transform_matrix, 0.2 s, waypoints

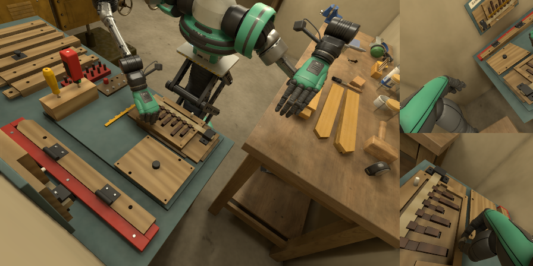R 484 58 875, 2 1 -100, 26 97 1, 0, tips 16 36 124, 17 56 126, 7 45 63, -10 43 56, -22 42 50. L 314 441 1141, 0 0 -100, -100 1 0, 96, tips 15 12 123, 21 -106 124, 4 -106 125, -13 -107 122, -28 -104 102. Base. Camera 907 410 1515, -61 -20 -77, -54 82 21
right matrix: -0.966 0.256 0.016 0.484 0.256 0.966 0.011 0.058 -0.012 0.015 -1.000 0.875; gripper: 0.000; thumb: 0.016 0.036 0.124; index: 0.017 0.056 0.126; middle: 0.007 0.045 0.063; ring: -0.010 0.043 0.056; little: -0.022 0.042 0.050
left matrix: -0.010 -1.000 0.001 0.314 -1.000 0.010 -0.004 0.441 0.004 -0.001 -1.000 1.141; gripper: 0.096; thumb: 0.015 0.012 0.123; index: 0.021 -0.106 0.124; middle: 0.004 -0.106 0.125; ring: -0.013 -0.107 0.122; little: -0.028 -0.104 0.102
base: 0.000 0.000 0.000

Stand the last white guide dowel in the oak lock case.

right matrix: -0.966 0.256 0.015 0.484 0.257 0.966 0.010 0.058 -0.012 0.014 -1.000 0.873; thumb: 0.017 0.046 0.121; index: 0.018 0.046 0.122; ring: -0.011 0.042 0.056
left gripper: 0.087; thumb: 0.063 -0.027 0.120; index: 0.023 -0.126 0.114; middle: 0.004 -0.122 0.122; ring: -0.014 -0.114 0.120; little: -0.029 -0.106 0.101
